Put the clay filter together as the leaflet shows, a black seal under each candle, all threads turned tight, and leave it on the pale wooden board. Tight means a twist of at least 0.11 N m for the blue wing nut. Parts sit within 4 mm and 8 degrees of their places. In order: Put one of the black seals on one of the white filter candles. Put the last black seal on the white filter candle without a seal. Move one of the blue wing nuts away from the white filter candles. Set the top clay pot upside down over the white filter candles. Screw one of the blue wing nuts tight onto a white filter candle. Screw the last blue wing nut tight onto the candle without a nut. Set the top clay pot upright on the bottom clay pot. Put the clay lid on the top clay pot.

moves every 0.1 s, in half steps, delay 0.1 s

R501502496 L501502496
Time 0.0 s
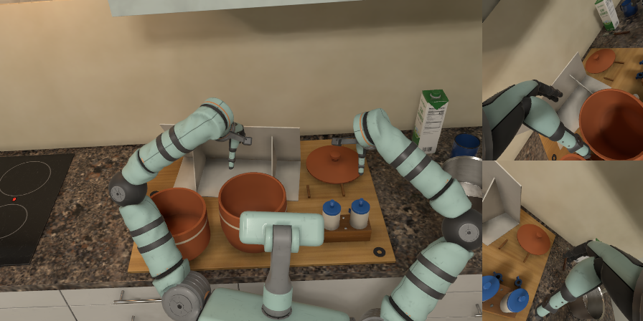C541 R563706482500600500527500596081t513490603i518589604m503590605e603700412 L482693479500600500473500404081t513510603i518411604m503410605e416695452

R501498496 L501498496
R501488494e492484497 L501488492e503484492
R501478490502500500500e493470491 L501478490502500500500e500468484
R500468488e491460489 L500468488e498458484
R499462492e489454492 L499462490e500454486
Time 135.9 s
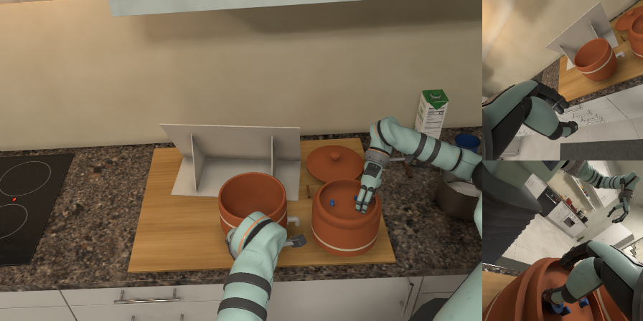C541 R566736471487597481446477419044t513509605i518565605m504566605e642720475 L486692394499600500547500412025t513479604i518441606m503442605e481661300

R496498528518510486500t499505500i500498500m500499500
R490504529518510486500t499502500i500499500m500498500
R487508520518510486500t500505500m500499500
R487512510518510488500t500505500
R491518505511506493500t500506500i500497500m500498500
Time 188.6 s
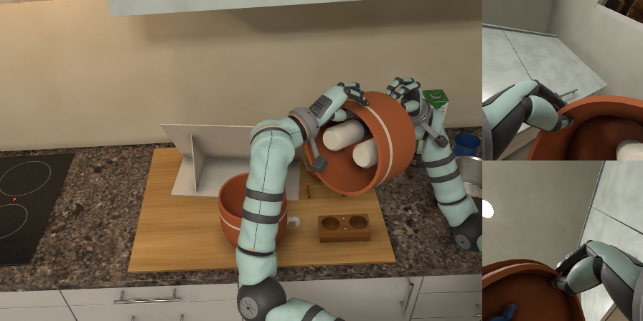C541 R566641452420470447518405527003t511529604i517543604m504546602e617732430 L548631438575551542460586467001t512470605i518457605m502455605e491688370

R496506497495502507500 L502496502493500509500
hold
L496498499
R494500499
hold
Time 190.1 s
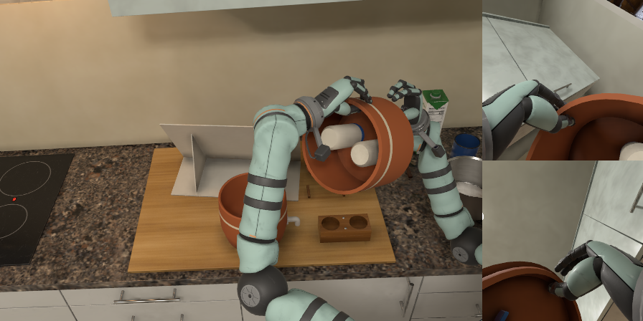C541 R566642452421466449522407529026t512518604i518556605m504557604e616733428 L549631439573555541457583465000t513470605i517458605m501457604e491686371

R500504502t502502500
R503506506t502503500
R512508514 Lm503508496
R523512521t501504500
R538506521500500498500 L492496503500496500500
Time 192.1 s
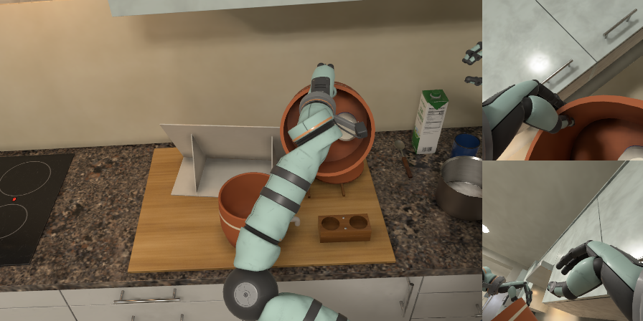C541 R601625451402512486485404523024t513521604i518558605m503558605e684702449 L532631459515559579503580440000t512471605i517459605m504456605e487669361

R456524496501518480500 L474494525498460502500
R448532499501518480500 L475494523498460500500t508460475i498519489m500509495
R439538502502518482500 L477494523498462500500
R431544503500518482500 L476494525498462502500
R421552505501518480500 L476494525498462502500
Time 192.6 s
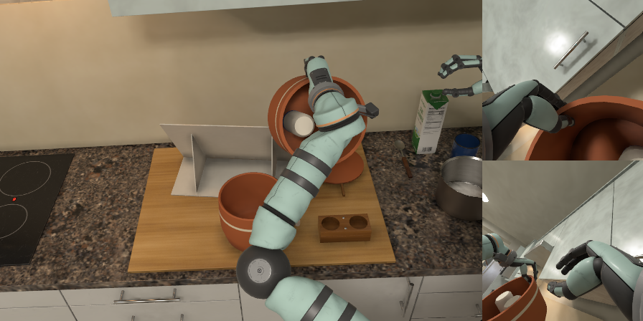C541 R586635453405531504471408525024t513521604i518558605m503558605e682695451 L525631467484561578526579444001t513471605i518459605m504456605e494665370

R414558507502518482500e460520511 L477494523498462502500
R412562508502518484500 L479494521498464502500
R410564508500516484500 L481494520500468502500
R410564508500514484500 L484494516500470502500
R410564508502514486500 L486494516500470500500
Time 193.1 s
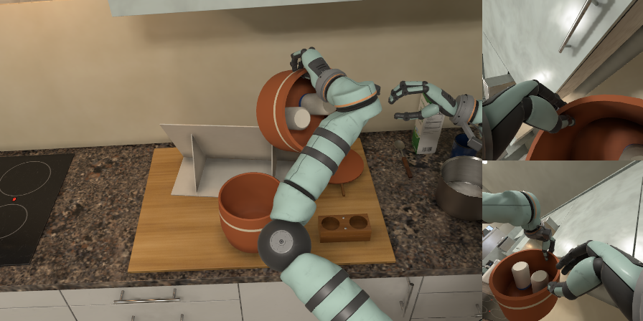C541 R562652455413545519461413529024t513521604i518558605m503558605e660700455 L519631474460561568541578453001t513471605i518459605m504456605e504661379

R412564510502514486500 L486494516500472500500
R416560511500512488500 L488494515498476502500
R428552508499510490500 L489494509498480502500
R451538505501508492500 L492494503500486500500t507459474
R471522502 L496494499500492500500
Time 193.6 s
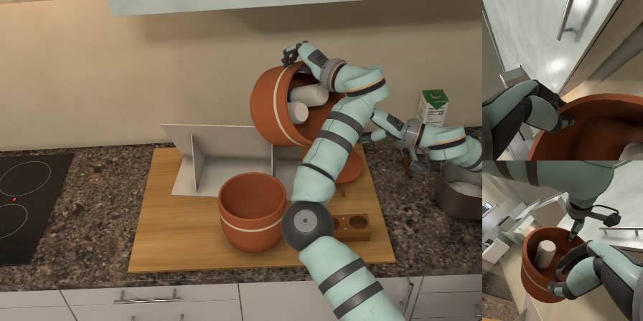C541 R543666458420553528456417532024t513521604i518558605m503558605e643706453 L515631478446561558549578462001t513471605i518458605m504456605e513659385

hold
R496504499
L501496496
R496502499
hold
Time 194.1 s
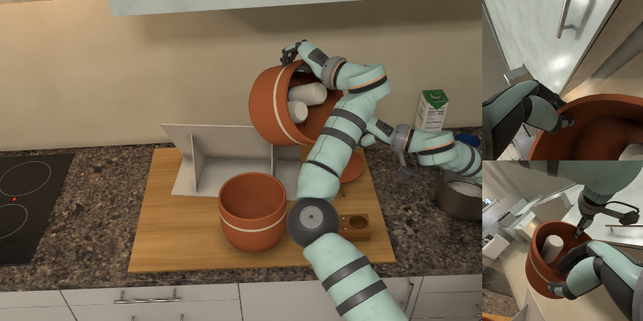C541 R542667458421554529455417532024t513521604i518558605m503558605e641707453 L516631478445561557549579463000t513471605i518458605m504456605e514659385

hold
R496500497
L499496494
R498500498 Lt508459474i498518490m500508496
hold
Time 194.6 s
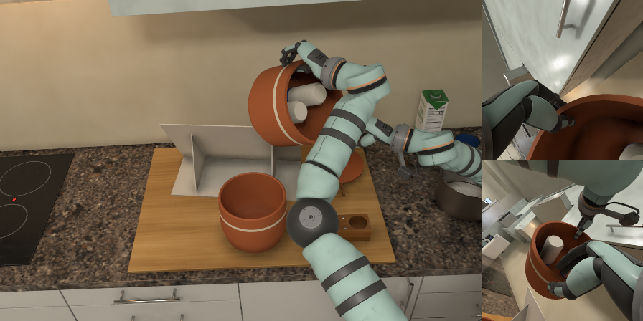C541 R542667458421554529455417533024t513521604i518558605m503558605e641707453 L515631478445561557549579463000t513471605i518458605m504456605e514659385

hold
R494500499497504496500
R490496499493508491500
R484498502493508489500
R479502505493508489500
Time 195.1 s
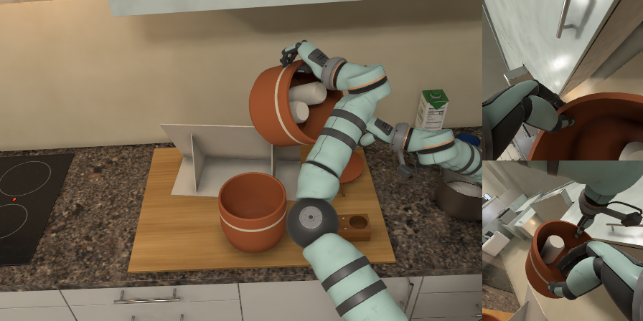C541 R541666458424558530453420537024t513521604i518558605m503558605e638703453 L516631478445561557549579463001t513470605i517458605m503456605e514659385

R476508511
R476516517
R475520521
R475518519
R480514515
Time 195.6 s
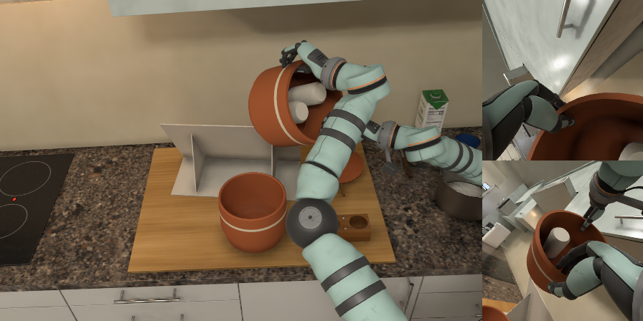C541 R534670463427562531451422540024t513521604i518558605m503558605e634703452 L516631478445561557549579463001t513470605i517458605m503456605e514659385

R485510510
R491506505
hold
hold
hold
